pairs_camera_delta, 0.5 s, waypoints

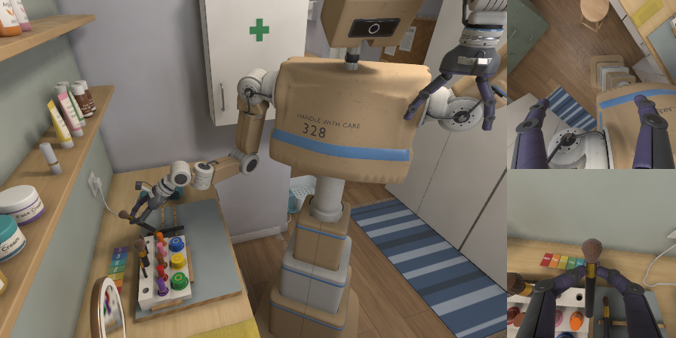R -413 167 945, -74 65 18, -32 -58 75, 12, tips 0 -15 145, 0 13 146. L 419 -108 596, 1 84 54, -93 -20 32, 126, tips 0 75 146, 0 -74 147. Base. Camera 1620, -1 -84 -54

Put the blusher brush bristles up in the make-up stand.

R: position x=+22 y=+49 z=-116 rotation rx=-10.0 ry=-18.8 rz=+21.7 grip=-12 thumb thumb_x=+0 thumb_y=+12 thumb_z=-5 index index_x=+0 index_y=-18 index_z=-8 | L: position x=+0 y=+1 z=-1 | base forward=+0 left=+0 turn_left=+0.0
